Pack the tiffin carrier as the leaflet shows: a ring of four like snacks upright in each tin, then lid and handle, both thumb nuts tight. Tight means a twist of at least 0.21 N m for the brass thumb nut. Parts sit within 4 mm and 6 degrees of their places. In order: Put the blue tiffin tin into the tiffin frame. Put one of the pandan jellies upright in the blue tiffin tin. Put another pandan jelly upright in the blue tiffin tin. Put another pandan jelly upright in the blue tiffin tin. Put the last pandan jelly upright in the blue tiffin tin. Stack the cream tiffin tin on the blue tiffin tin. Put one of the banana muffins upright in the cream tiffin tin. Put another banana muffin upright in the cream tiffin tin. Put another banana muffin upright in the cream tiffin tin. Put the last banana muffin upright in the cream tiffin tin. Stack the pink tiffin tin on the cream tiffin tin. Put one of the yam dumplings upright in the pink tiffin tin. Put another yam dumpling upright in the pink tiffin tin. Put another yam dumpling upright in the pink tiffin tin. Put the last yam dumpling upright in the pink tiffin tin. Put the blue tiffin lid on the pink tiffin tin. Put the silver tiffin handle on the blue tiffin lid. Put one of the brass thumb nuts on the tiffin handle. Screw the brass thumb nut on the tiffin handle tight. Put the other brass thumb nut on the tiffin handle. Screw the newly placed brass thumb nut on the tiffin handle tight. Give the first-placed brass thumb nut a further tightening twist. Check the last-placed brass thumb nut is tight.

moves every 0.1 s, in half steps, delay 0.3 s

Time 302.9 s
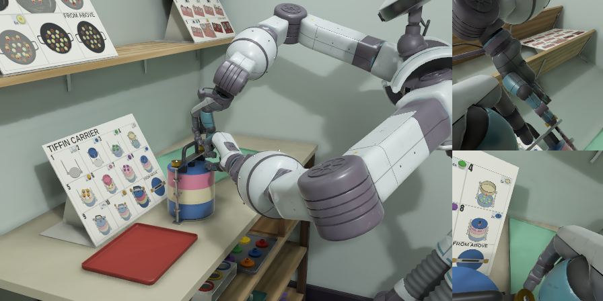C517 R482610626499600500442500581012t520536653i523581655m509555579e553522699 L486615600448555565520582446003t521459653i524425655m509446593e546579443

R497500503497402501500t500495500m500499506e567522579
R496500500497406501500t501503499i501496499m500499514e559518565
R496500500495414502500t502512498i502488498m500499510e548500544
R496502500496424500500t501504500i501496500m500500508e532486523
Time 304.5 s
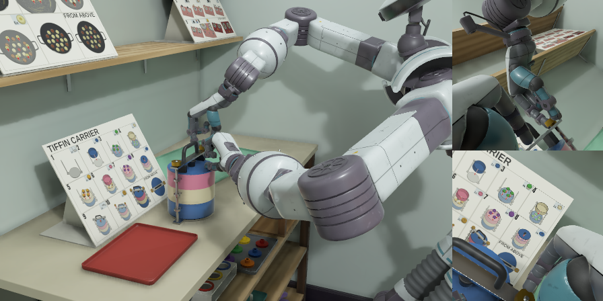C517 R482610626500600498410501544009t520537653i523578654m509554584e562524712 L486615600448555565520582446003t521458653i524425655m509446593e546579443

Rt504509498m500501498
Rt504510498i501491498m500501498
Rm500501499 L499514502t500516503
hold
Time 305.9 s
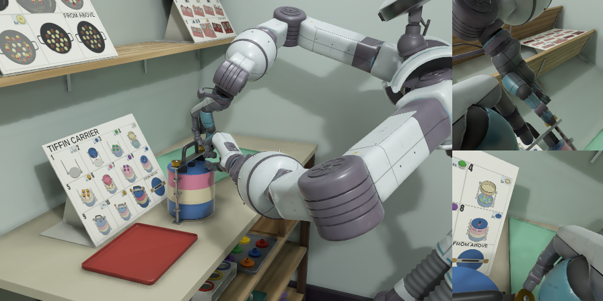C517 R482610626500600500443500582013t521535653i523580655m509556579e553524700 L486615600448555565520582446003t521458653i524425655m509446593e546579443

R497502503497400501500 Lt500518502
R495500502497404501500t500504500i500497500m500499514e564516569
R495500502496414500500t501506499i501493499e550496544 L497512501
R496500500495424502500t500502500i500498500e536480524 Lt501518503
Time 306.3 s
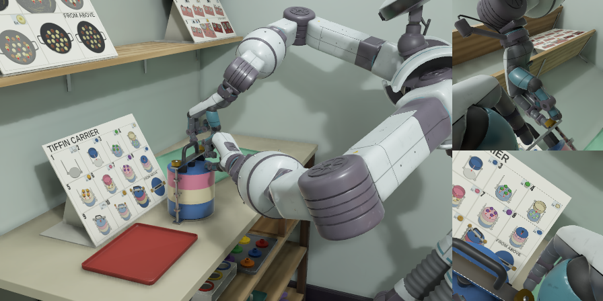C517 R482610626501600501405501530016t521533653i523582655m509556579e564524714 L486615600448555565520582446003t521459653i524425655m509446593e546579443

R496500500495450502500t500499500i500499500
Rt500505499i501493499m499500500
R497502501496520499500t501512497i502487496m500500496e499526508
R500502500499556497500t502517496i503484495e482540497 Lt501517503
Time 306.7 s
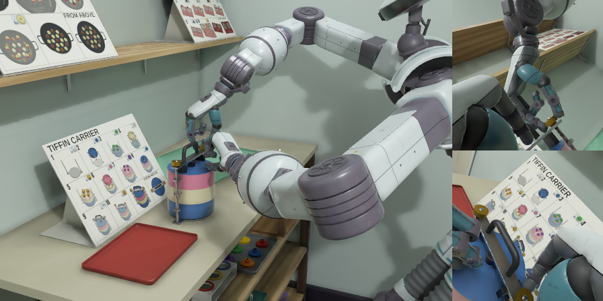C517 R481610627500600501405500468012t521535653i523581655m509554592e573524723 L486615600448556565520582446004t520459652i524425655m509446593e546579443

R500502500501578498500t502514497i502486496m500500496
R501502498500590500500t502514497i502485496m500500496e454496457
R499502497502596501500i502486496m500500496 Lt502516503
R499502497503600499500t503512497i502488497m500500496e434480426
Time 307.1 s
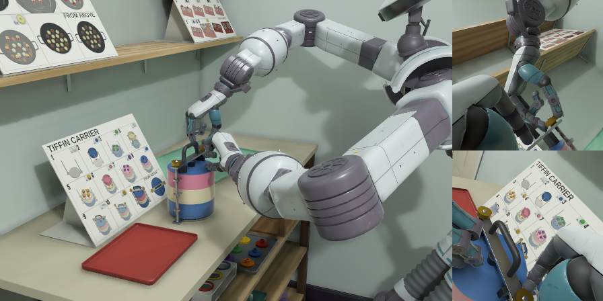C517 R481610627500600499405500470010t521536653i523578654m509555590e573528724 L486615600448555565520582446004t521459653i524425655m509446593e546579443

R499502497503600499500t503510497i501490497m500500496
R499502497504600500500t504509498i501491498m500500496e430492409
R500502496505584498500t504508498i500493498m500500496
R498500495505548498500
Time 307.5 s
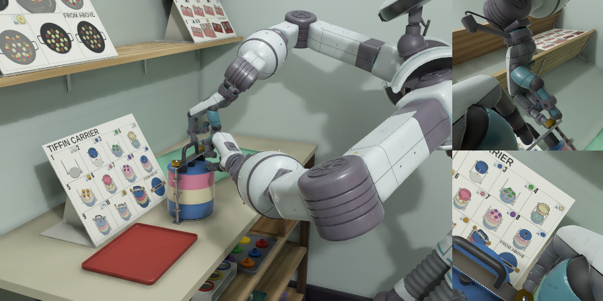C517 R482610627500600498406501534010t520537653i524578655m509555585e563527714 L486615600448555565520582446004t521459653i524425655m509446593e546579443

Rm500501498
Rt505508499 Lt501516503
R498500499500502500500
hold
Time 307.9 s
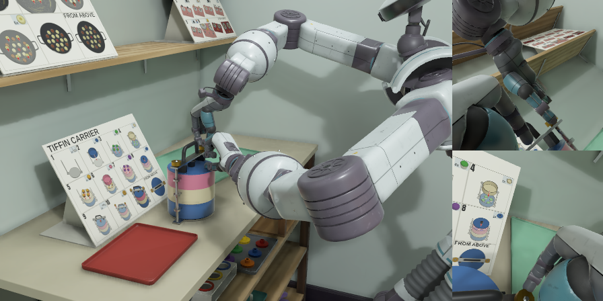C517 R482610626500600499445501584010t519536653i523579655m509555580e552527701 L486615600448555565520582446003t521459653i524425655m509446593e546579443

R498502499
hold
Rt506507498i501493498
Rt504504499i501496499
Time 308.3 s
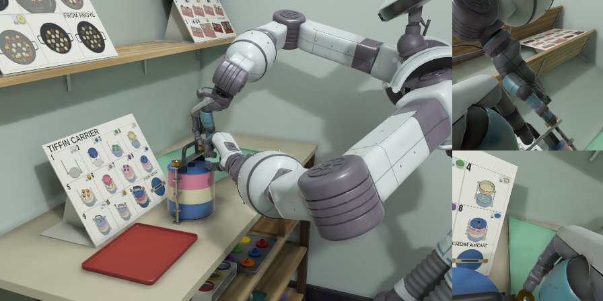C517 R482610626500600499447501585011t519536653i523579655m509556579e552527700 L486615600448556565520582446004t521459653i524425655m509446593e546579443

Rt500501500i500499500
Rt500499500i499500500
Ri500501500
Rt501499500i500501500
Rt501499500i500501500
Rt500496500i499504500
Rt501495500i499506499m500499506
Rm500500507
Rt502498500i500502500m500500507
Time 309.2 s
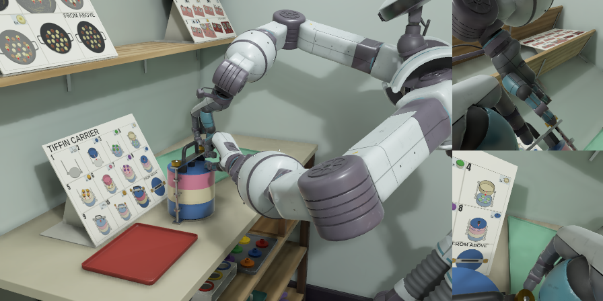C517 R482610626500600499447500585014t519535653i523581655m509556579e552527700 L486615600448555565520582446003t521459653i524425655m509446593e546579443

Rm500500507
Rm500500503
R497494501m500500503
R497474501m500500503e506480500
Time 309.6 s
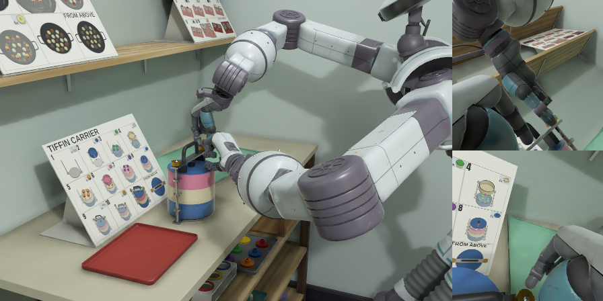C517 R482610626500600499447500585021t520530653i522587654m509555586e552527700 L486615600448555565520582446003t521459653i524425655m509446593e546579443

R495450496500496500500e511466500
R490428481500486500500e509460493
R481426461501476498500m500500501e504460484
R466436436500470500500e489470466 Lt501516502
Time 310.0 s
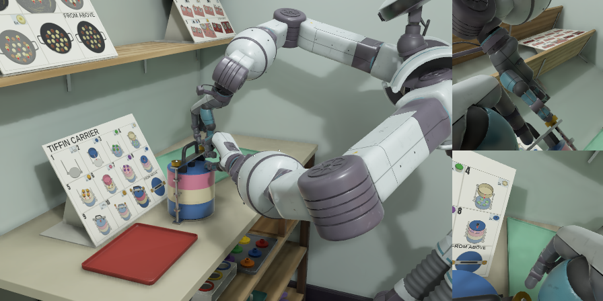C517 R482608626500600499447501585021t521530653i523587655m509555590e552525700 L486615600448556565520582446003t521459653i524425655m509446593e546579443

R459466416500468500500e475488452
R454488406500466500500e468496443
R453504403499466502500e465506440
R457524405499466502500e464518442
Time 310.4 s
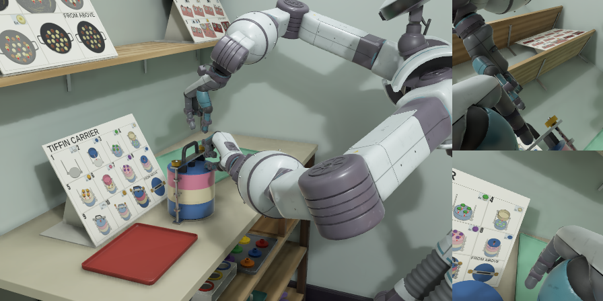C517 R477592616500600500433500574021t521530653i523587655m509555592e553517696 L486615600448555565520582446003t521459653i524425655m509446593e546579443

R463544411499466502500e465534451 L499514502
R468556426497468501500e472534462
R476558444497474501500
R486550469497484501500
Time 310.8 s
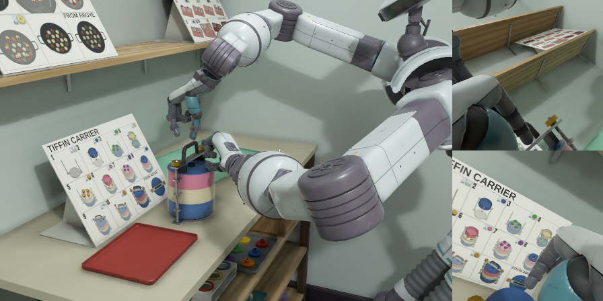C517 R469594596501600500417500555021t521530653i523587655m509555592e545518683 L486615600448555565520582446003t521458653i524425655m509446593e546579443

R494534487497492501500
R497516497
R498506499499498502500
Lt502517503
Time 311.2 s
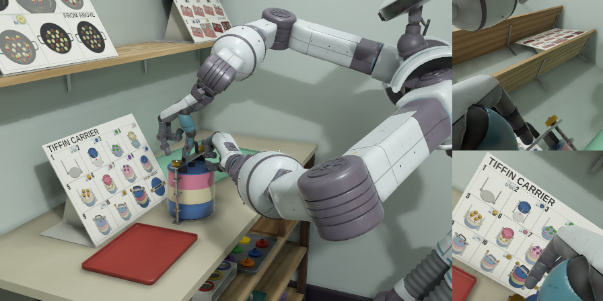C517 R464604586501600500409500541021t521530653i523587655m509555592e540525676 L486615600448555565520582446003t521458653i524425655m509446593e546579443

hold
hold
R499512504t501501500i500499500
R499520504t501504499i500495499m500500499
R499524504t501501500i500498500m499500500
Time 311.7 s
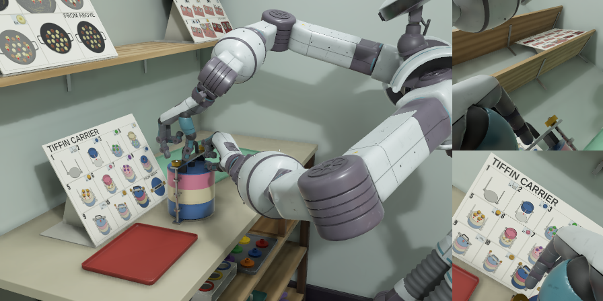C517 R464605585500600500408500540021t521530653i523587655m509555592e540526676 L486615600448555565520582446003t521459653i524425655m509446593e546579443

R497520501500492500500t500499500i500501500
R496516500501454498500t500498501m500500501e515506540
R495510502499414497500t500500501i500499500e529514575
R495502507498402499500t500504500i500496500e535520584
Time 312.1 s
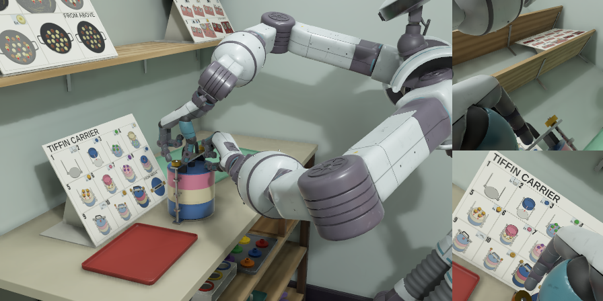C517 R464609586500600500408500540017t522532652i523584654m508555592e540528677 L486615600448556565520582446003t521459653i524425655m509446593e546579443

R498502506497406501500t500505500e534494564 Lt501517503
R496496500497426503500t500505500i500496500e526464533
R496500499496460500500t500501500i500499500
R496500499496502499500t500505499i501494499m500500498
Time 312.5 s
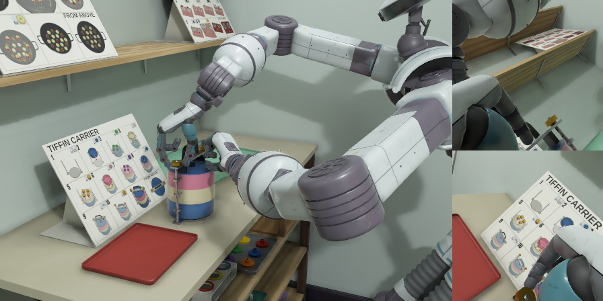C517 R464610586501600501401501484016t521532653i523583655m509555593e544531688 L486615600448556565520582446004t521459653i524425655m509446593e546579443

R497504503498546499500t501512497i502488497m500499496
R499502502498576499500t501516496i502485496
R501502498500594500500i502485496m500500496
R501502498503604499500t502515496m500500496e466480410 L497512501
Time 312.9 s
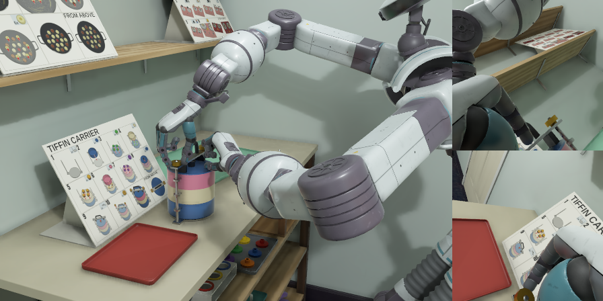C517 R464610586500600500407500463013t521535653i523581655m509555592e547526692 L486615600448555565520582446003t521459653i524425655m509446593e546579443

R499502497503610499500m500500496
R499500497503612499500t502514496i502487496m500500496e461496383
R499502497504612500500t502513497i502488497m500500496
R500500496504608500500t502510498i501491498e467520389
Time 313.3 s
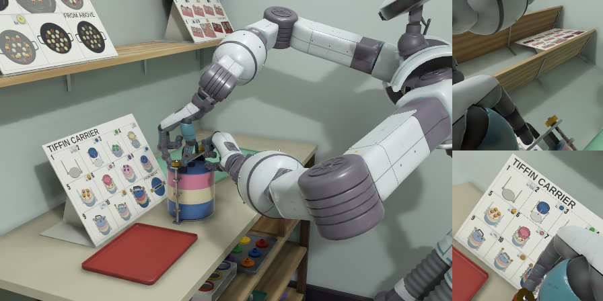C517 R464610586500600498406501534009t521537653i523579654m509554586e542524680 L486615600448556565520582446004t521459653i524425655m509446593e546579443

R500500496504582500500t501504499i500496499m500500501
R499502497505544498500t501500500i500499500
R497502501503482499500t501499500i500500499e502492505
R497502501501424498500t501499500m500500501
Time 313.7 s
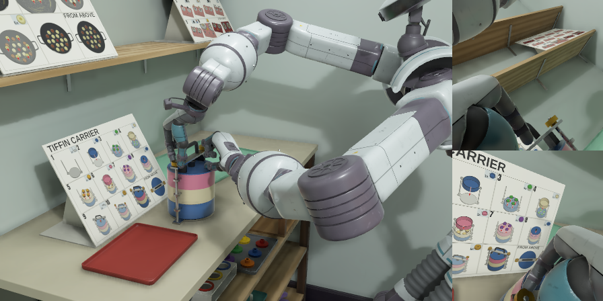C517 R465610586499600498456502590010t520537653i523579655m509554582e535526659 L486615600448555565520582446004t521459653i524425655m509446593e546579443

R497502503500392500500i500501500m500500501e529474594
R498502506500384500500t500498500i500502500e536482610
R499500504497384501500t499496499i499504500e540494616 Lt501516503
R497500503496384500500t499500500i500501500m499500508
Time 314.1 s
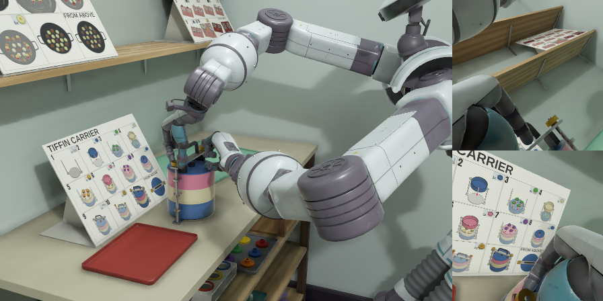C517 R465610585500600500444500583012t521535653i523581654m509554584e535526659 L486615600448555565520582446004t522459653i524425655m509446593e546579443

R495500502496392500500t500501500i500497500e541518601
R497504503496404500500t501500500i500497500e534504573 Lt500515502
R496498500496420500500i500496500m500501502e529474541
R494496500496452500500t500504500i500498500e518470515
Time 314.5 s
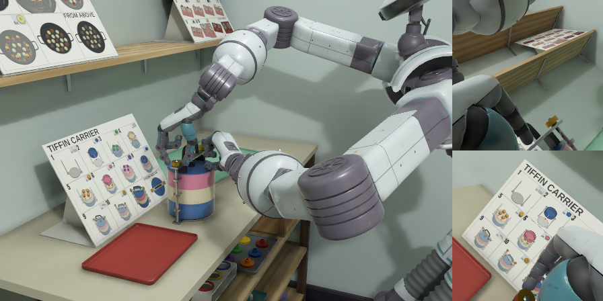C517 R464610586501600501400500505016t521532653i523584654m508554589e542524681 L486615600448555565520582446004t521459654i524425655m509446593e546579443

R496498500497490501500t501511498i501492498m500500497e504496506
R500502500498536499500t501516496i502487496m500499496e489538502
R500504500498572499500t501515496i502486496
R500504500498590499500i502486496m500500496
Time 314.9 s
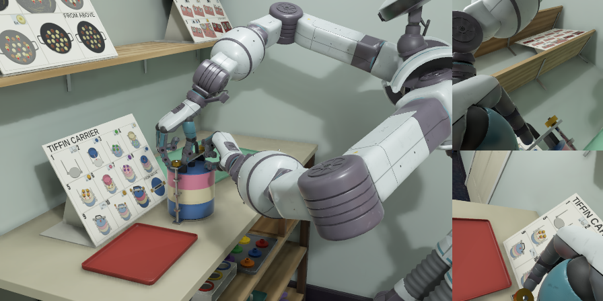C517 R464610586500600500408500460013t521534653i523581655m508554593e547521689 L486615600448556565520582446004t521459653i524425655m509446593e546579443

R501500498502596501500m500500496e468482420 Lt501516502
R499502497503600499500i502486496m500500496
R499502497503600499500m500500496e463492394
R499502497504600500500
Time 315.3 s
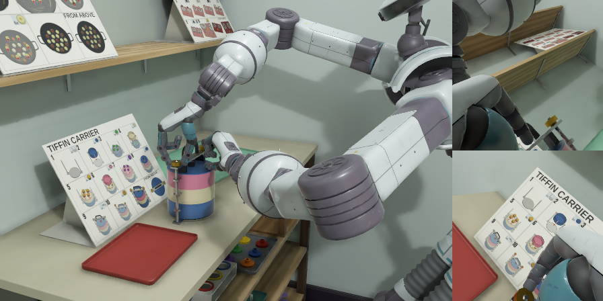C517 R464610586500600498400501510009t521537652i523579654m508554588e544525686 L486615600448556565520582446004t520459653i524425655m509446593e546579443

R500500496504596500500t503514496m500500496e470510399
R500500496504564500500
Rm500501497
R498500499503504499500
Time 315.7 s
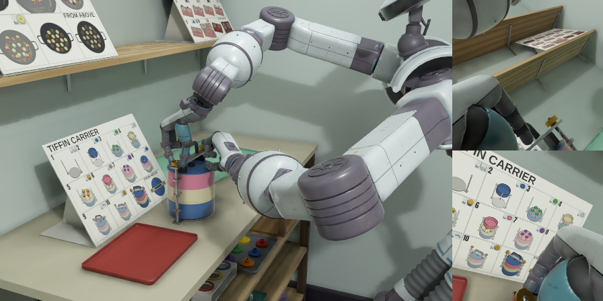C517 R465610586500600498431501573009t520537652i523579654m508554583e537524667 L486615600448555565520582446004t521459653i524425655m509446593e546579443

hold
Rt504514496m500501499
hold
hold
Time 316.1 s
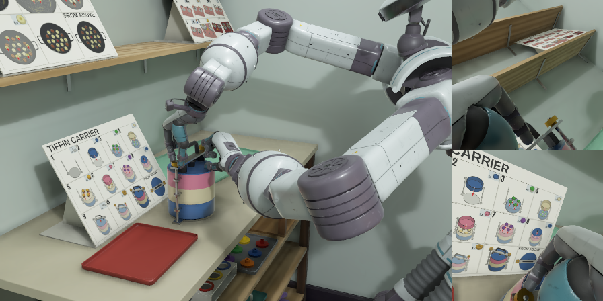C517 R465610586500600499447500585010t520537652i523579654m508555580e535526659 L486615600448556565520582446004t521459653i524425655m509446593e546579443

Rt502508498i501492498 Lt502516503
R496500499500494500500t500501500i500499500
R496502500500462500500t500499500i500501500e512488537
R495502502500424500500t500499500
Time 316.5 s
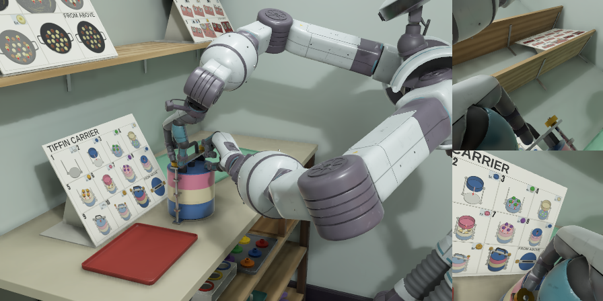C517 R465610586500600500447500585010t521537652i523579654m509556579e535526659 L486615600448556565520582446004t521459653i524425655m509446593e546579443

R496502505498406499500t500499500i500501500e529490592 Lt501516502
R498502506498402499500t500499500i500501500
R498500506497400501500t499498500i500503500e536506601
R497500503496400500500t500502500i500499500m500499514
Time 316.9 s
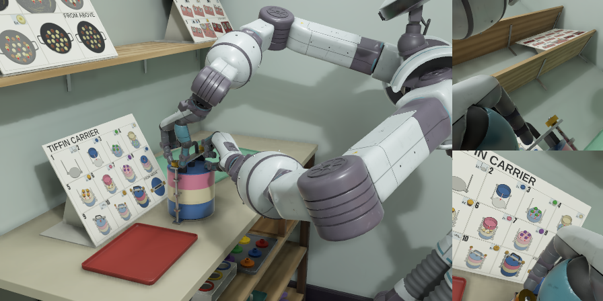C517 R464610585500600501420500560013t521535653i523581654m508556579e537524665 L486615600448555565520582446003t522459653i524425655m509446593e546579443

R497502503496406500500t501508499i501492499m500498511e532518580
R497506503496412499500t501499500i500501500m500499509e529486547
R493500502496438500500t500499500i500501500m500500504e523466524 Lt501515503
Rt500505499i501495499m500500501
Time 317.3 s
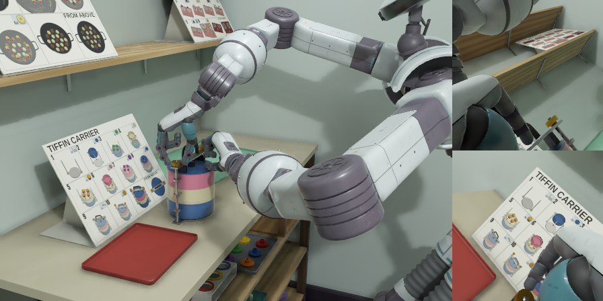C517 R464610586500600501400500502015t521534653i523583654m509555582e543524684 L486615600448555565520582446004t521460653i524425655m509446593e546579443

R498500499498518499500t500513497i501488497m500500497e496520505
R500504500498558499500t501514497i502487497e484536492
R500502500498582499500t501511498i501491498m500500496 L499514502
R498502499500594500500t503512497i502489497m500500496
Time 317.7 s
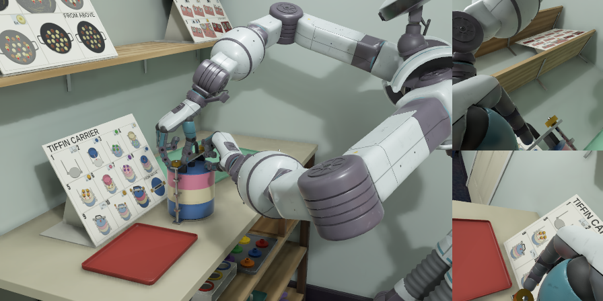C517 R464610586500600500408500461012t522535653i524580654m509554591e547521690 L486615600448555565520582446004t521459653i524425655m509446593e546579443

R499502497503598499500t503514497i501488497m500500496e467482413
R499502497503600499500t503515496i501487496m500500496 Lt502515503
R499502497504600500500t504515496m500500496e466492393 L497512501
R499502497504600500500t505516496i502486496m500500496 L497514501
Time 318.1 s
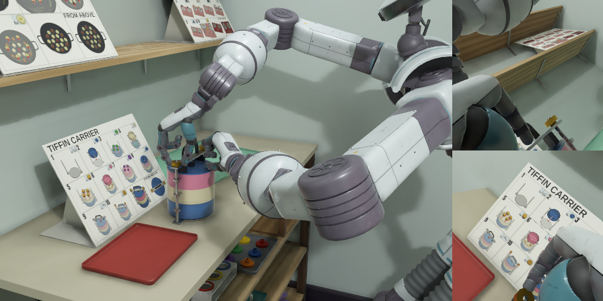C517 R464610586500600498402501519010t520536653i524579654m509554586e543525684 L486615600448555565520582446003t521459653i524425655m509446593e546579443

R499500497504582500500
R499502497504546500500m500501498e486508452
hold
Lt501517502
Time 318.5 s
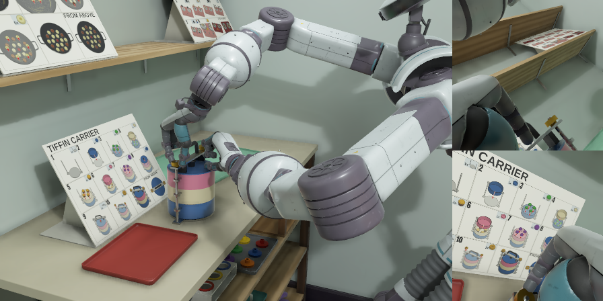C517 R465610586500600498437501578010t519537653i523579654m509554581e536524665 L486615600448555565520582446003t521458653i524425655m509446593e546579443

hold
Rt506515496i502487497m500501499
Lt501517503
hold
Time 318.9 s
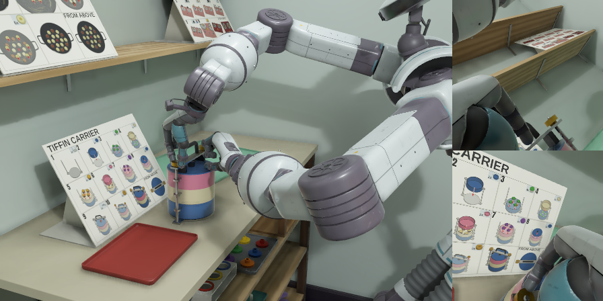C517 R465610586499600499447500585010t519537653i523579654m509555580e535526659 L486615600448556565520582446003t521458653i524425655m509446593e546579443

Rt505514497i501488497
Rt503508498i501493498
Rt500501500i500499500
R497502501498482499500t500499500i500501500
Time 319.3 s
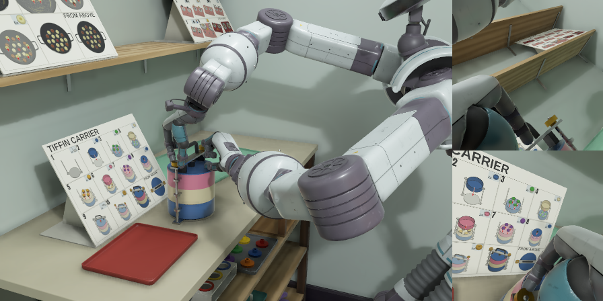C517 R465610586500600500447500585011t520537653i524579655m509556579e535526658 L486615600448555565520582446003t521458653i524425655m509446593e546579443

R497502503498446499500e516486553 Lt501517503
R497502503500416500500t500499500
R497502503500402500500t500499500i500500499e531490593 Lt501518503
R497502503498400499500t500496500i500503500
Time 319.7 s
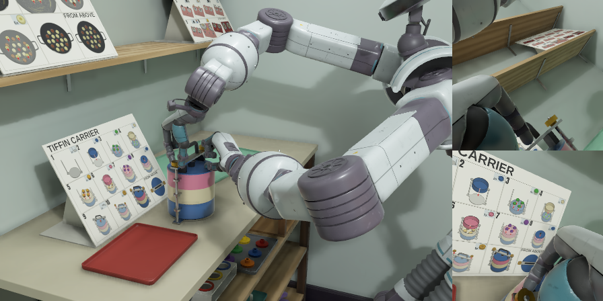C517 R465610585500600500443500582013t519536653i523581655m509556579e535525660 L486615600448555565520582446003t521458653i524425655m509446593e546579443

R497500503497400501500i500504500e535514599
R497502503496404500500t501503500i500498500m500498514e534520590
R495502502496408500500i500496500e533506570
R495500502496420500500e529474541
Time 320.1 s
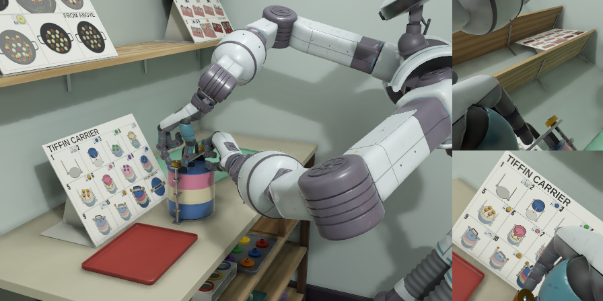C517 R464610586501600501402500522017t520533653i523583654m509556579e541523676 L486615600448555565520582446003t521459653i524425655m509446593e546579443

R495500502496452500500t501501500i500501500e519470518 L497512501
R496498500496490500500t501506498i501495498m500501499e506492507
R497502501498534499500t500510497i501491497m500500496e490534503 Lt501518502
R500504500499568497500i501493499
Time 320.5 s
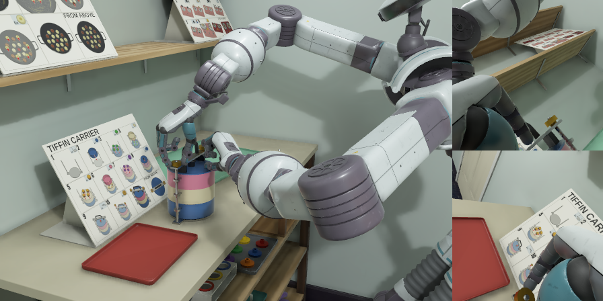C517 R464610586500600501407500462012t522535653i523581655m509554592e547523689 L486615600448556565520582446003t521459653i524425655m509446593e546579443

R500502500501588498500t501509498i501493499m500500496
R499502497502596501500t502510498i501491498m500500496
R499502497502600501500t503512497i501489497m500500496e466488410 Lt501516503
R499502497503600499500t504513497i501488497m500500496
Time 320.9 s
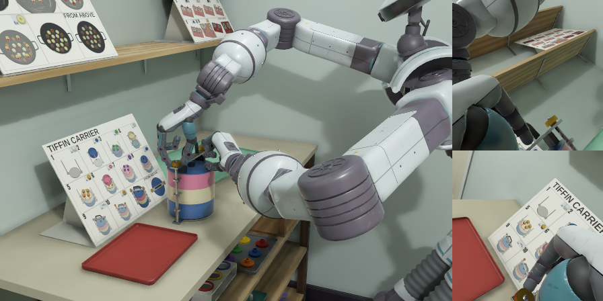C517 R464610586501600499400501491010t520537652i524580654m509554589e546525689 L486615600448556565520582446004t521460653i524425655m509446593e546580443

R499502497503600499500t505515496i502487496m500500496e466498393
R499502497504598500500t505516496m500500496
R499502497504568500500m500500496
R499502497503530497500 Lt501516502
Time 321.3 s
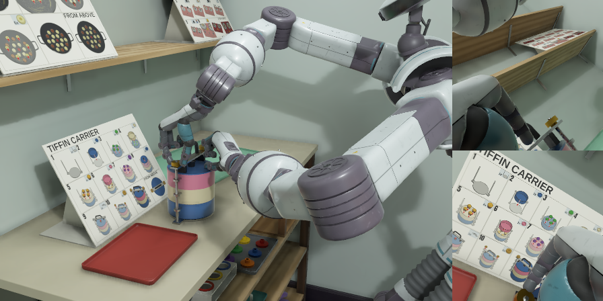C517 R464610586500600498418501558010t519537653i524579654m509554584e539524673 L486615600448555565520582446004t521460653i524425655m509446593e546579443

R500500500503508499500t507515496m500501498 L499512502
hold
hold
R498502499t506513497i501489497
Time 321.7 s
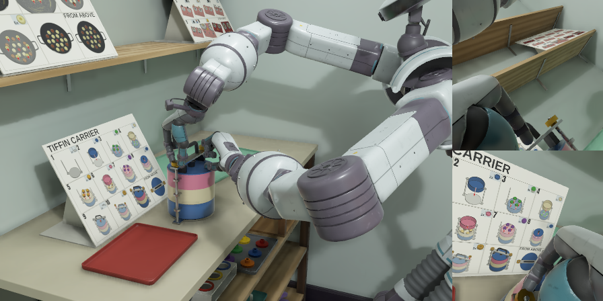C517 R465610586500600499446501584009t518538652i524579654m509554580e535526660 L486615600448555565520582446004t521459653i524425655m509446593e546579443

Rt502505499i500495499 Lt501516503
Rt500499500i500501500
hold
Rt500499500
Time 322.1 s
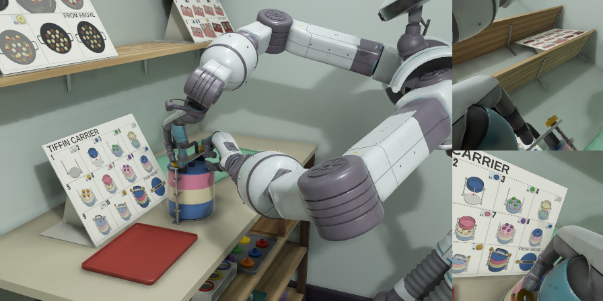C517 R465610586500600500446500584010t519537653i524579654m509555579e535526659 L486615600448555565520582446004t521459653i524425655m509446593e546579443

Ri500501500
Rt501498500i500502500 Lt501516502
Rt501496500i500503500
hold
Rt500496500i499502500m500499504 Lt501515503
Rt501498500m500500507
Rt502498500i499501500m500501509
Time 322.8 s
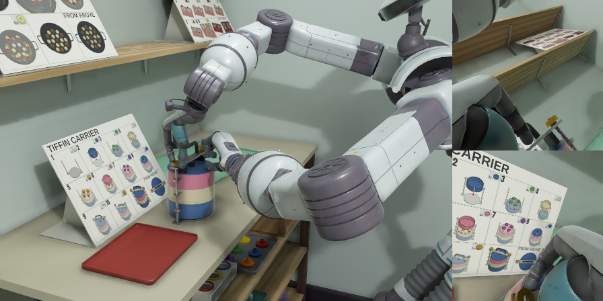C517 R465610586500600500447500585016t519533653i524583654m509555579e535526659 L486615600448555565520582446004t521459653i524425655m509446593e546579443

R497500501500498500500i499501501m500500508
R496500500500472500500m500500506e508490524
R496500500500438500500m500500503
R497500501500418500500m500500502e525484576
